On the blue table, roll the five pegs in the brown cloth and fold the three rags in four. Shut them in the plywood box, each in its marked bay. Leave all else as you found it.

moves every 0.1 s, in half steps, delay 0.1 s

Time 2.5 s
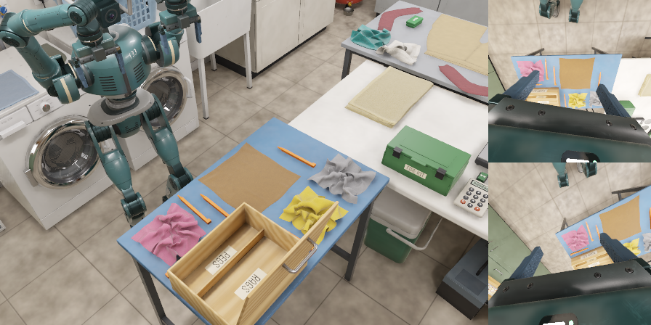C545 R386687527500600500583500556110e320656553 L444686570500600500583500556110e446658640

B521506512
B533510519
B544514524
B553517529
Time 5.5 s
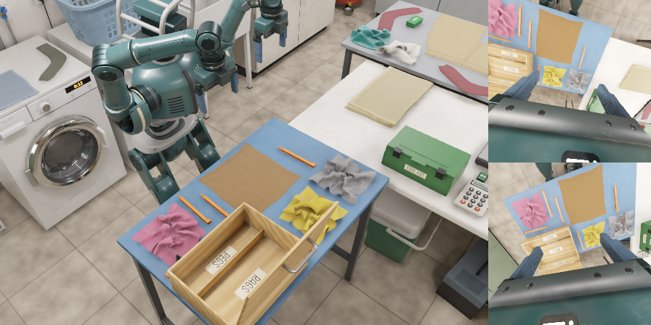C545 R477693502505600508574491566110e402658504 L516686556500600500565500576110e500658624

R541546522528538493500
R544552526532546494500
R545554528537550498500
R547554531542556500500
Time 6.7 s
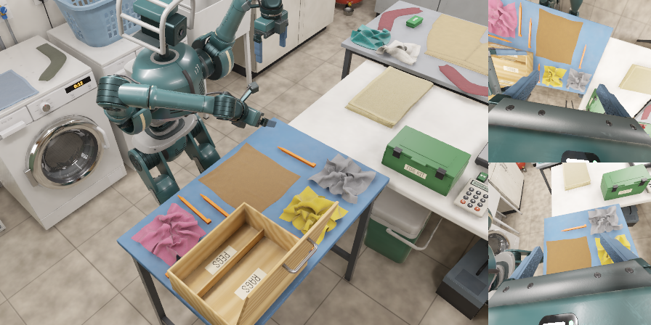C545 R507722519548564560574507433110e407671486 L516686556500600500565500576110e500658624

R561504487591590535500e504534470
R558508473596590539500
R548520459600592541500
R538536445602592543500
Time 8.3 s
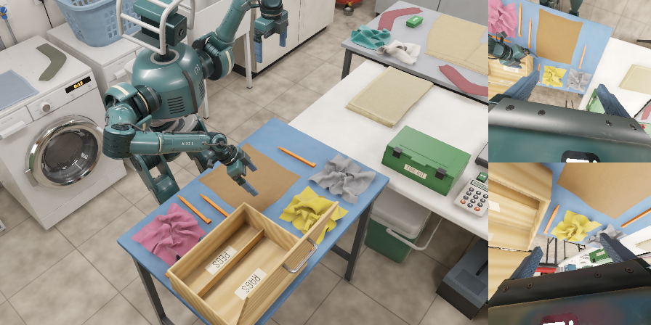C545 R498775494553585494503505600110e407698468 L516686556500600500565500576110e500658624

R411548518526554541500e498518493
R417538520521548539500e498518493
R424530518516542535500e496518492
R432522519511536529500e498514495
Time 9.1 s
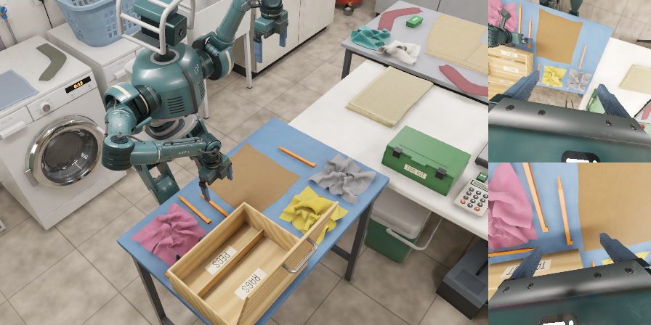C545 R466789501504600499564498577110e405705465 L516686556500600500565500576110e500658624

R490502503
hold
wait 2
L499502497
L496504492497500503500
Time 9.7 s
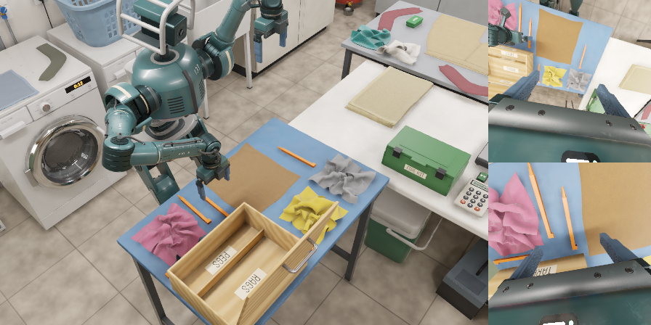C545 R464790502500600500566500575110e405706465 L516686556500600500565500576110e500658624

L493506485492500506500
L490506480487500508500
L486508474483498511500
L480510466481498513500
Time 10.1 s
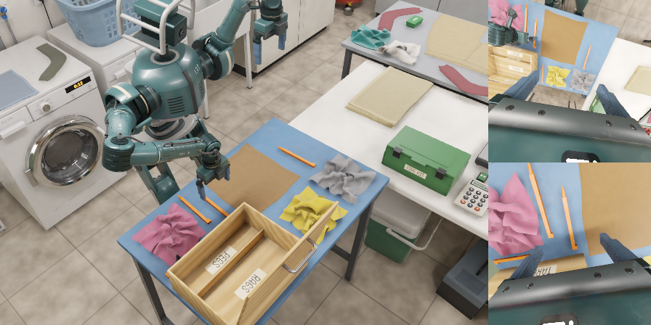C545 R464790502500600500566500575110e405706465 L515687553497600495565506576110e501658624

L476510460480498516500e513506506
L469506454476496521500e514508507
L466502450472494526500e518510510
L461498448469492529500
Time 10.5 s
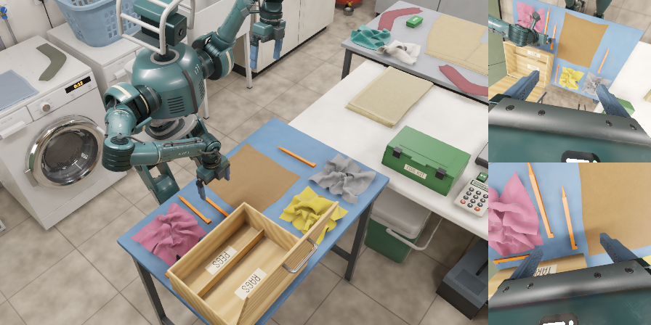C545 R464790502500600500566500575110e405706465 L510688545486597480562525575110e504660626

L457490447468488533500
L453480446468486538500
L454472444466484543500
L455462447466482550500e526522517
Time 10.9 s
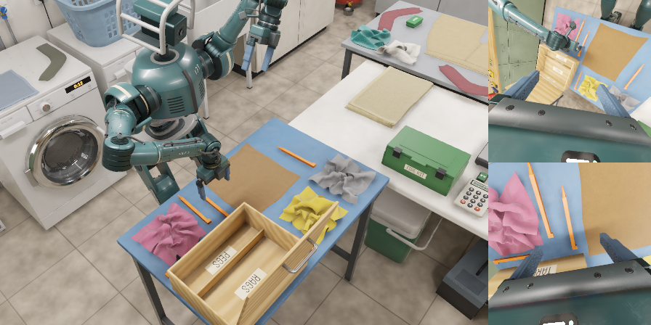C545 R464790502500600500566500575110e405706465 L501687534467584457547554570110e509663628

L459452452467478554500e525522519
L464440456469476559500e526524522
L476432460470474564500
L488426466472470569500
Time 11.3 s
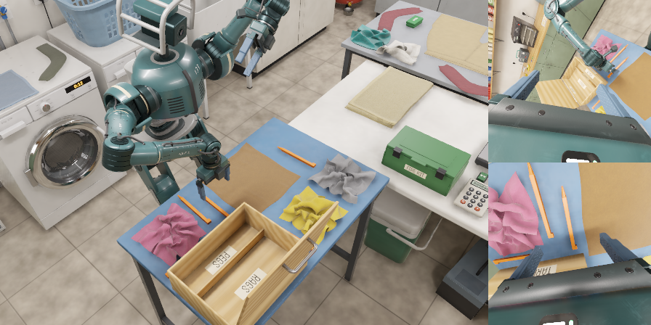C545 R464790502500600500566500575110e405706465 L493677523449554433511581558110e514668632

L505424474477468574500
L522426480482468578500
L541436484486466584500
L564452486492464592500
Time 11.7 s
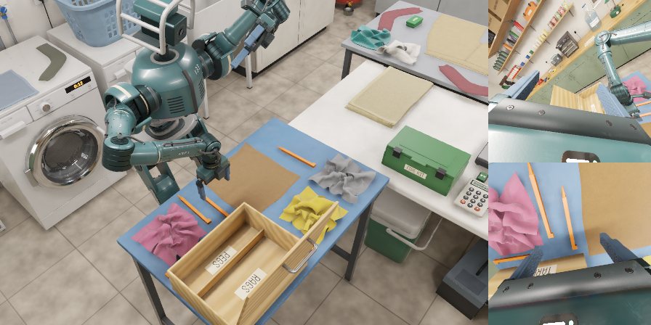C545 R464790502500600500566500575110e405706465 L493662517449514415456580540110e520674636

L591486482503462602500
L625544473519458618500
L656634458537454639500
L669744450557452661500
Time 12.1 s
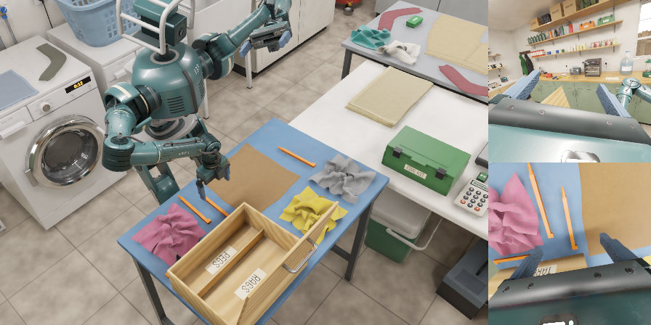C545 R464790502500600500566500575110e405706465 L511659513477486404405525519110e526683640

L652842463570450672500e544572471
L613888498575444669500e541576466
L569878540570436659500e534574467
L531812570561428637500e525562477
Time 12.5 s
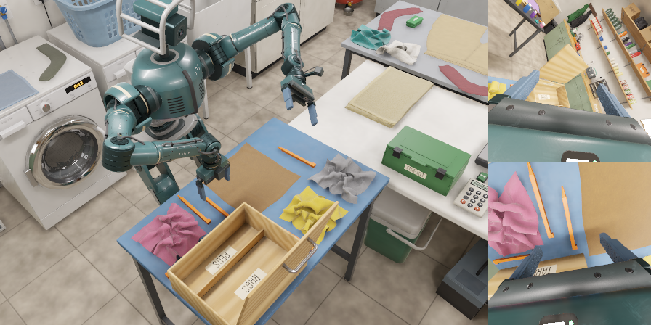C545 R464790502500600500566500575110e405706465 L541723508510527404444422472110e535697635

L511744586554422615500e518554485
L503676585545420596500e512542496
L499626582538420581500e508536503
L501590577534418569500e506532508
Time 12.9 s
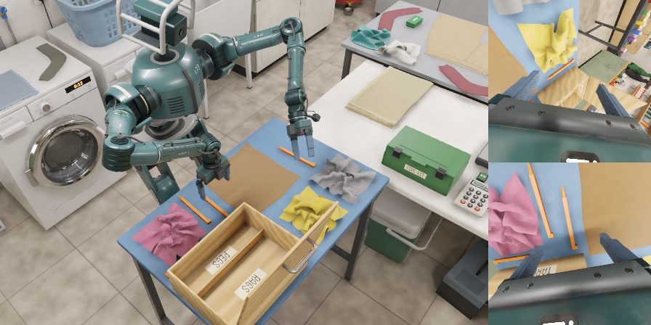C545 R464790502500600500566500575110e405706465 L545776524513570430542432439110e539709632

L501560570529420557500e503524510
L503538565527424545500e502522511
L504526563524428540500e501520515
L505516559522430535500e501520517
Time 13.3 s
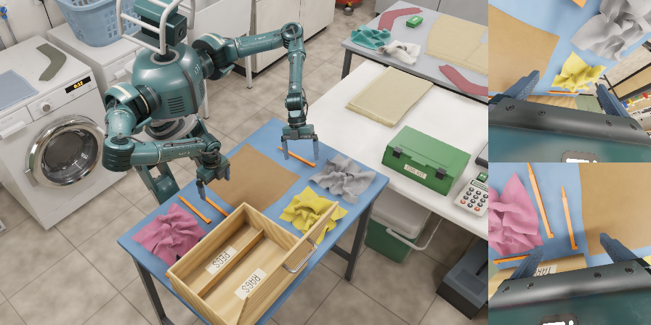C545 R464790502500600500566500575110e405706465 L545791539511588454591472469110e540715634

L505508554521432531500e500516513
L503502554521434526500e499514515
L502498551518440521500e499512516
L501494547518446517500e499508510
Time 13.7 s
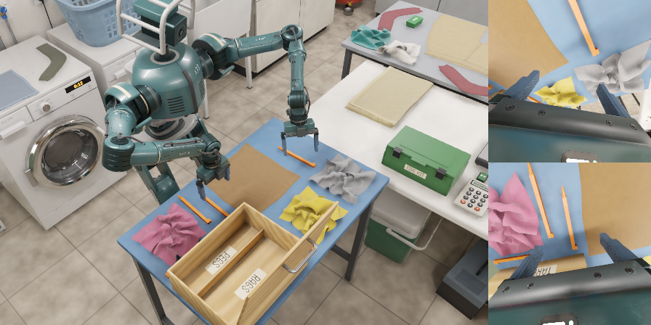C545 R464790502500600500566500575110e405706465 L546793551508596474599496516110e540719638

L500494544518450515500e499512508
L499492540517454512500e499512508
L500494538513458511500
L499492534512464508500
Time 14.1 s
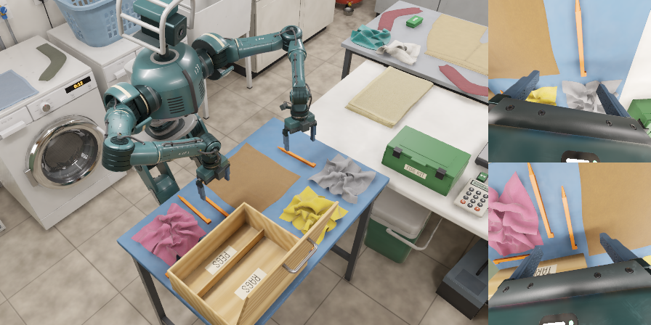C545 R464790502500600500566500575110e405706465 L545792561505599488586502550110e540721640

L499492529513470506500
L498494525511474506500e499508508
L498496518507480504500
L499498515506484502500
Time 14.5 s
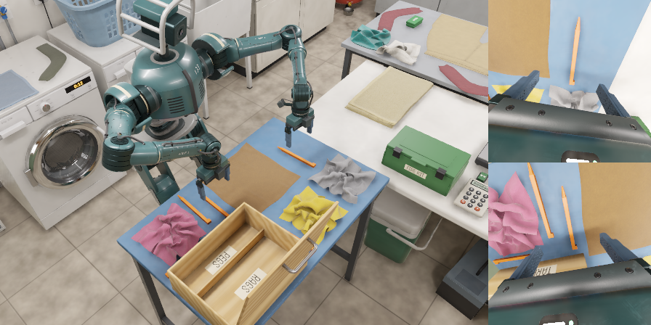C545 R464790502500600500566500575110e405706465 L545790567501600497572501569110e539721642

L499498510504490501500
hold
hold
hold
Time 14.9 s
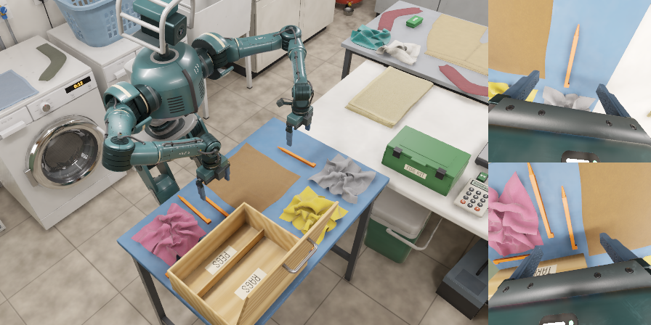C545 R464790502500600500566500575110e405706465 L545790569500600500567500575110e539722643

R500506500500502500494 L500506500500500500494
R500514500500502500477 L500514500500500500477
R497528501500502500500 L499528502502498501500
R497540501500502500469 L499538502502498501474
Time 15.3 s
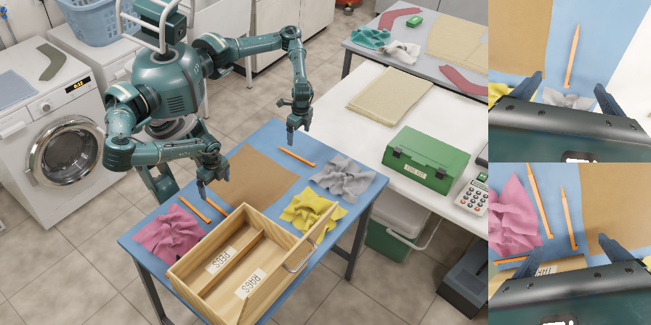C545 R464791502500600500567500574100e406706464 L545791569500600500567500575095e539722643

R497546501499504502500 L499546502500498500500
R500548500500504500469 L497548501500498500473
R498548499500504500500 L497548503500498500500
R498550499500504500473 L497548503500498500476
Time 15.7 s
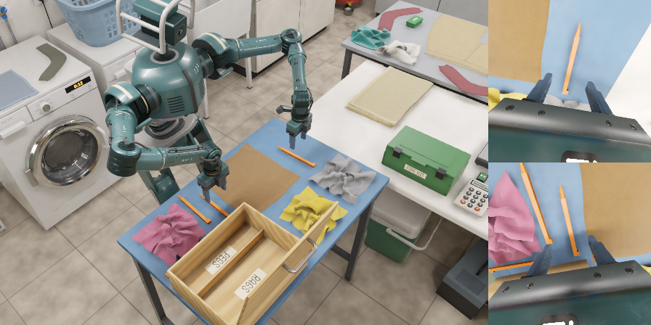C545 R464800502500600500568500573064e408711464 L544800570500600500565500576061e540726642

R497548501 L499550502
R499550502500502500488 L499550502500498500491
R498552499 L499552502
R498550499 L498548499
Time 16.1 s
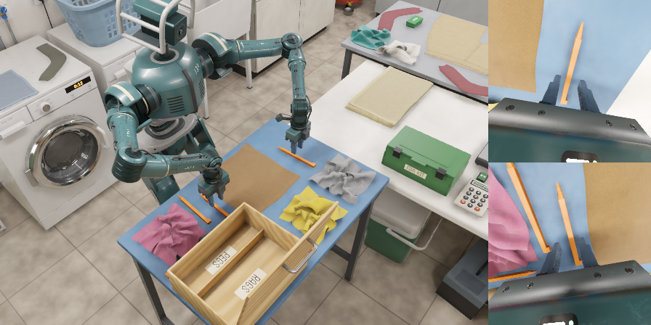C545 R463810502500600500570500571034e411717464 L544810570500600501564500577034e540730640

R500538500e503536499 L500540500
R500524500e499530497 L500526500e502504494
R500512500e498520499 L500512500
hold
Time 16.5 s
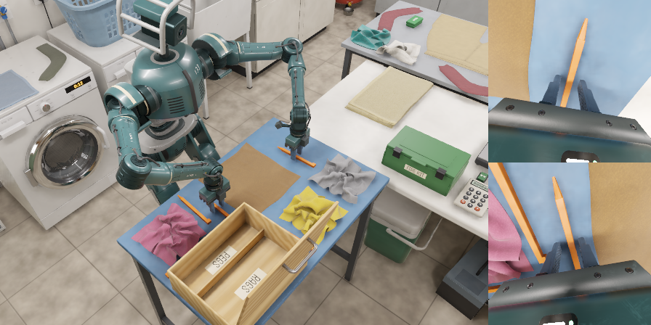C545 R463818502499600500570500571034e412724464 L544819570500600501564500577034e540733638

hold
hold
hold
R500502500
R500504500
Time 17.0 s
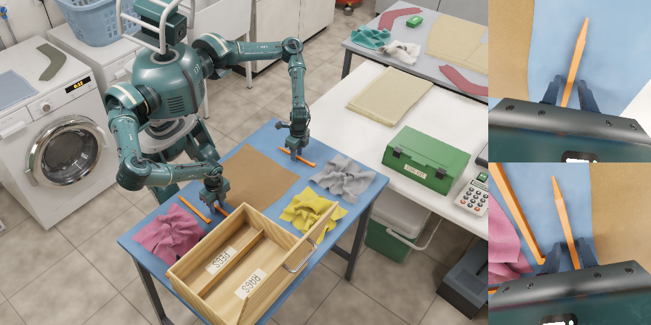C545 R463819502499600500570500571034e412725464 L544819570500600501564500577034e540733638

R500506500
R500506500
R500506500
R501506498
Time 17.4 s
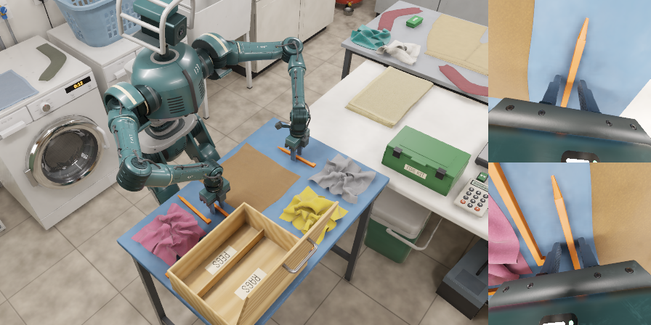C545 R463820502500600500570500571034e412725464 L544819570500600501564500577034e540733638

R500500500
hold
hold
hold
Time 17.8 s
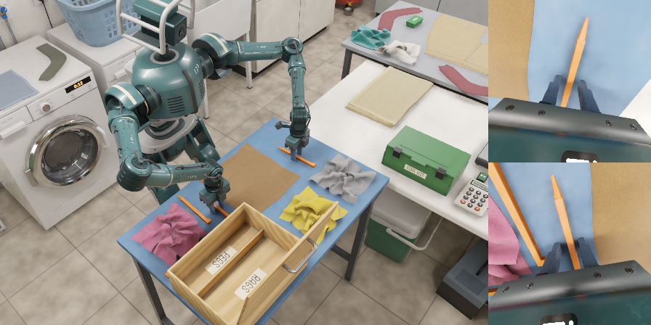C545 R463820502500600500570500571034e412725464 L544819570500600501564500577034e540733638

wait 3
L500502500
L500504500
L500506500
L500508500
L500506500
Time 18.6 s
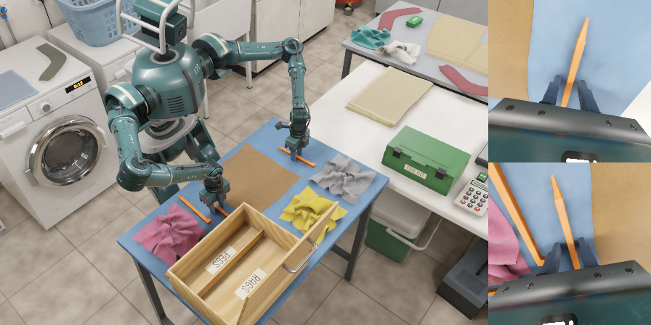C545 R463820502500600500570500571034e412725464 L544819570500600501564500577034e540733638

L500506500
L500500500
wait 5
R500500500500500500474 L500500500500500500475
hold
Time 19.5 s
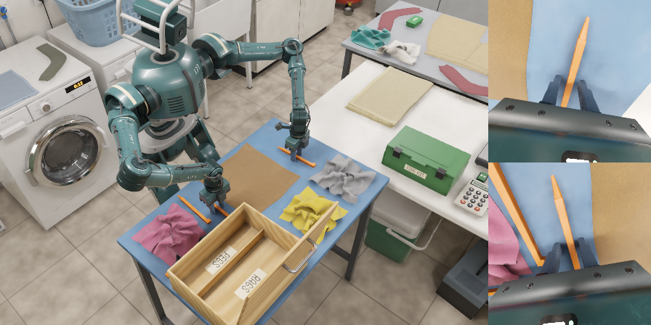C545 R463820502500600500570500571034e412725464 L544820570500600501564500577034e540733638

hold
hold
hold
hold
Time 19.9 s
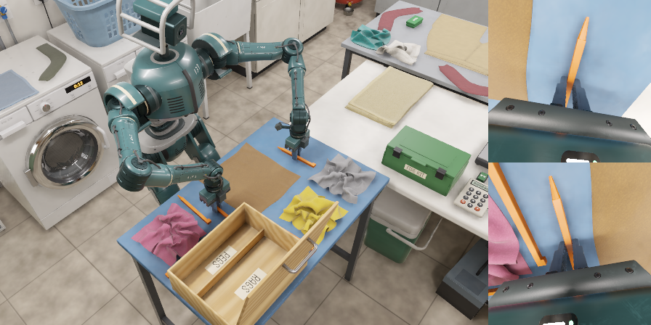C545 R463820502500600500570500571012e412725464 L544820570500600501564500577012e540733638

L500500500500500500496
R500500500500500500496
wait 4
R500488500 L500488500
R501474503500498500500 L498474499500502500500
R508460507500492500500 L498462499500506500500
R512460515500486500500 L496460499500512500500
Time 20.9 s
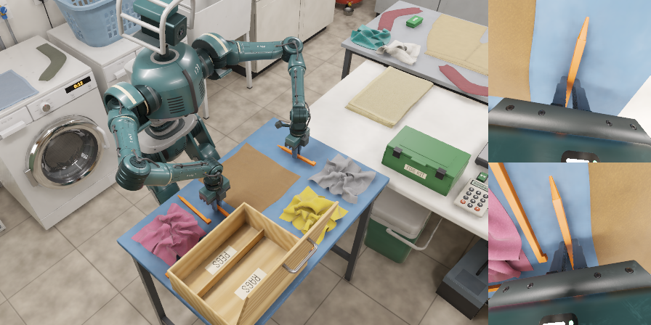C545 R463817503500600500569500572012e412724463 L544816570500600501565500576012e540732638

R520472522500476500500 L496470501500522500500
R525488525500468500500 L496482501500530500500
R529496527500464500500 L495492502500534500500
R526500528500464500500e539496515 L496496501500534500500
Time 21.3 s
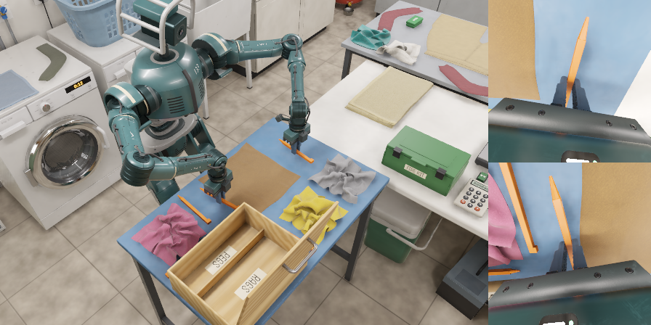C545 R468811507500600500555500584012e415721465 L543811570500600501577500564012e540730640

R526500530500464500500 L496498501500534500500
R528500529500462500500 L494498500500536500500
R528500531500462500500 L493496502500536500500
R528500529501462498500 L493496502500534500500
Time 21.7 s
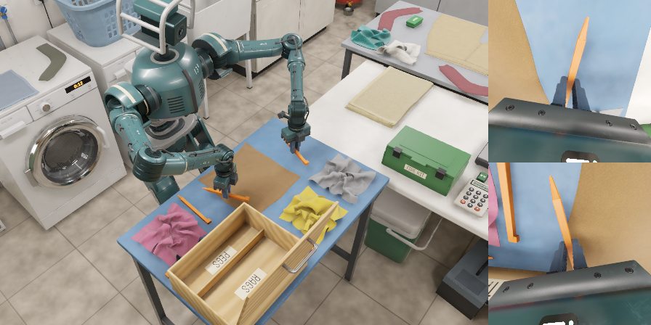C545 R473812513499600500530500595012e423721468 L542810570500600501591500542012e540730640

R526500530501464498500 L495496502500534500500e501492498
R526500528500464500500 L496496501500534500500
R528500529500464500500e537498523 L496496501500534500500
R528500529501464498500 L495498502500534500500
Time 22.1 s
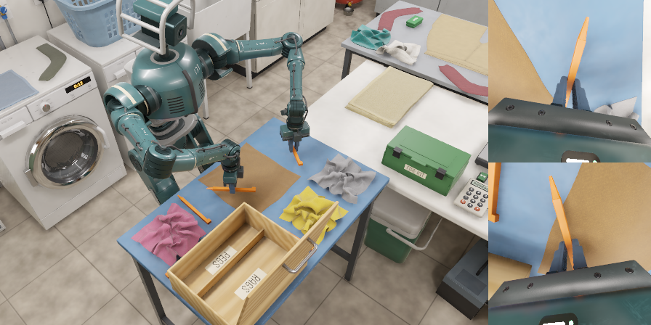C545 R479812519499600500504500600012e430722472 L540810570500600501598500519012e540729641

R528500529501462498500 L495498502500534500500
R526500528500462500500 L493496502500536500500
R528498531500462500500 L494496500500536500500
R528500531498464499500 L496496501498534499500
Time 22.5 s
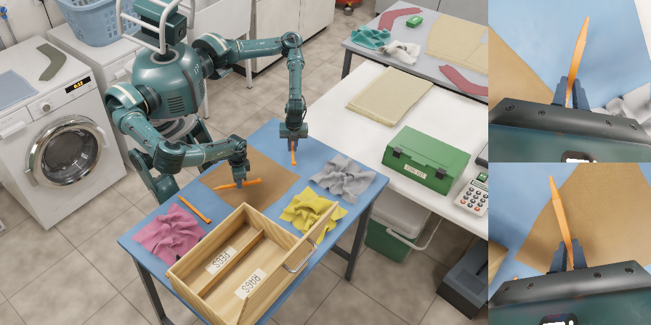C545 R485812525500600500477500597012e437723477 L539809571500600501600500493012e540728641

R528500529498462499500 L495496502500534500500
R526500528500464500500 L493496502500534500500
R526500528501464498500e527500526 L494496500500536500500
R528500531501462498500 L494498500500536500500
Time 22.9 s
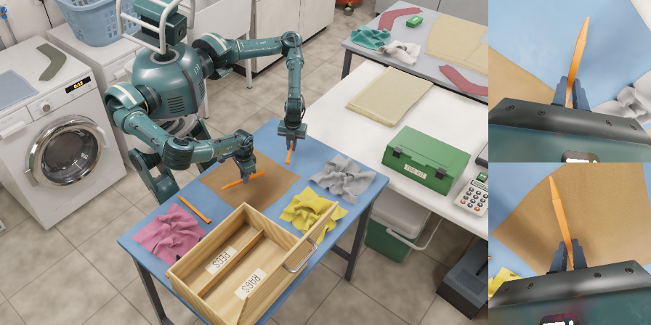C545 R490812532499600500452500588012e443724482 L538808571500600500595500469012e540728642

R528500529500462500500 L495498502500534500500e501492498
R524504527500466500500 L495496502500534500500
R522516522501472498500 L494496500500534500500
R518530517501478498500 L494496500500532500500
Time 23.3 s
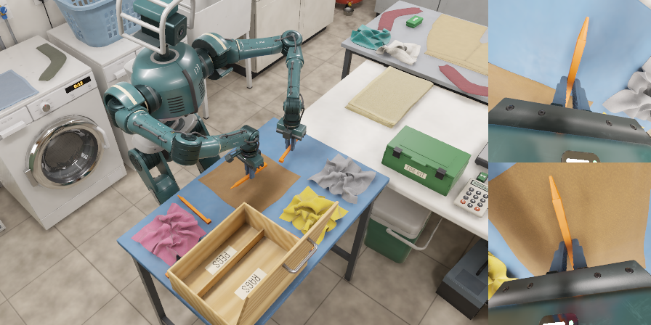C545 R496812537500600500431500573012e448725487 L537808571500600500584500446012e540727642

R509534510500486500500 L496498501500522500500
R503530503 L497498501500514500500
R500518500 L499500502500508500500
L500500500
